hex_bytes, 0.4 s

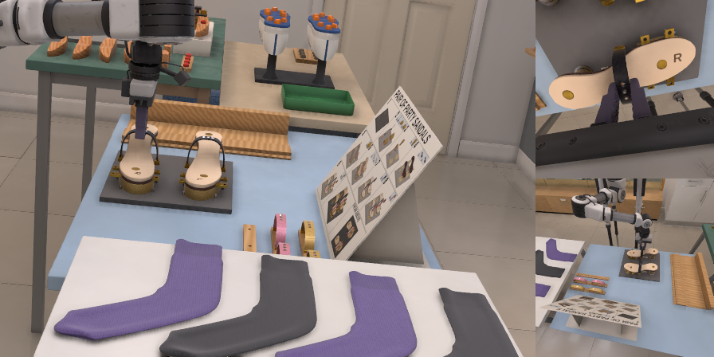R -207 577 1802, 0 100 1, 3 1 -100, 17. Base. Camera 687, 4 34 94, 99 -12 0

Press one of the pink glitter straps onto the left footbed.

800800800800800800B51800800800
